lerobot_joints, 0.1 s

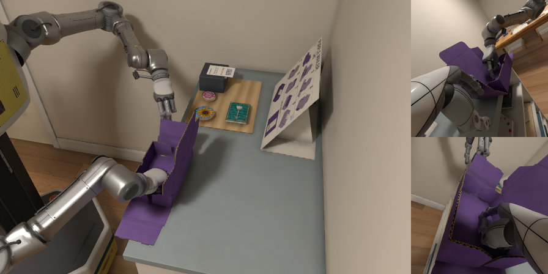R joints 40 36 -44 106 63 -61 -9, 622 -54 803, 4 11 -99, 38 92 12, 0, tips 27 86 102, 31 119 131, 6 44 70, -10 41 64. L joints 33 75 -46 125 87 -25 -16, 567 220 881, 20 -33 -92, -45 80 -39, 48, tips 14 -20 134, 25 -84 136, 7 -84 135, -10 -43 70. Torso joints 664. Base. Camera 930 -694 1689, -17 72 -68, 98 22 -1
{"right_j1.pos": 40.4, "right_j2.pos": 36.2, "right_j3.pos": -43.7, "right_j4.pos": 106.3, "right_j5.pos": 62.8, "right_j6.pos": -61.4, "right_j7.pos": -9.2, "right_grip.pos": 0, "right_thumb_x.pos": 27.2, "right_thumb_y.pos": 85.5, "right_thumb_z.pos": 102.1, "right_index_x.pos": 31.3, "right_index_y.pos": 118.5, "right_index_z.pos": 131.1, "right_middle_x.pos": 5.6, "right_middle_y.pos": 43.7, "right_middle_z.pos": 70.2, "right_ring_x.pos": -10.3, "right_ring_y.pos": 40.8, "right_ring_z.pos": 63.5, "left_j1.pos": 32.9, "left_j2.pos": 75.4, "left_j3.pos": -45.6, "left_j4.pos": 124.8, "left_j5.pos": 86.7, "left_j6.pos": -25.4, "left_j7.pos": -15.5, "left_grip.pos": 46, "left_thumb_x.pos": 13.6, "left_thumb_y.pos": -20.1, "left_thumb_z.pos": 134.2, "left_index_x.pos": 25.4, "left_index_y.pos": -84.0, "left_index_z.pos": 135.7, "left_middle_x.pos": 7.1, "left_middle_y.pos": -84.4, "left_middle_z.pos": 134.9, "left_ring_x.pos": -10.4, "left_ring_y.pos": -43.1, "left_ring_z.pos": 70.3, "t1.pos": 664.4, "forward.pos": 0.0, "left.pos": 0.0, "turn_left.pos": 0.0}

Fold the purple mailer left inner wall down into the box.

{"right_j1.pos": 41.1, "right_j2.pos": 35.8, "right_j3.pos": -45.1, "right_j4.pos": 105.4, "right_j5.pos": 61.8, "right_j6.pos": -63.1, "right_j7.pos": -8.5, "right_grip.pos": 0, "right_thumb_x.pos": 27.1, "right_thumb_y.pos": 84.8, "right_thumb_z.pos": 102.8, "right_index_x.pos": 28.8, "right_index_y.pos": 101.6, "right_index_z.pos": 135.8, "right_middle_x.pos": 6.3, "right_middle_y.pos": 43.5, "right_middle_z.pos": 68.8, "right_ring_x.pos": -10.3, "right_ring_y.pos": 40.8, "right_ring_z.pos": 63.5, "left_j1.pos": 41.1, "left_j2.pos": 71.5, "left_j3.pos": -45.3, "left_j4.pos": 119.5, "left_j5.pos": 101.0, "left_j6.pos": -36.6, "left_j7.pos": -27.9, "left_grip.pos": 56, "left_thumb_x.pos": 12.9, "left_thumb_y.pos": -14.6, "left_thumb_z.pos": 134.3, "left_index_x.pos": 25.5, "left_index_y.pos": -86.9, "left_index_z.pos": 135.2, "left_middle_x.pos": 6.8, "left_middle_y.pos": -87.2, "left_middle_z.pos": 135.4, "left_ring_x.pos": -10.4, "left_ring_y.pos": -43.3, "left_ring_z.pos": 71.6, "t1.pos": 663.7, "forward.pos": 0.2, "left.pos": 0.1, "turn_left.pos": 0.0}
